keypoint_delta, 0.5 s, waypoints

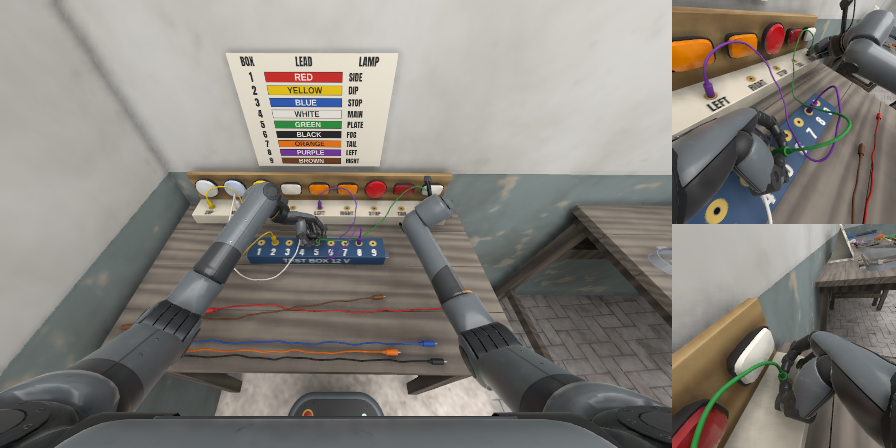R 340 574 592, -16 70 69, 99 12 10, 0, tips 17 35 107, 25 59 109, 6 45 63, -14 43 56. L -58 566 414, 43 65 -63, -59 -32 -74, 0, tips 13 -41 106, 25 -61 109, 6 -45 63, -14 -44 56. Base. Head 0 49. Camera 631, 0 75 66, 100 0 0

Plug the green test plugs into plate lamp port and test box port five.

R501506501504501499495500498t505520489i499480485m500500500r500500500 L498508505498497498503500504t507485491i499517490m500500500r500500500 B500500500 E501500
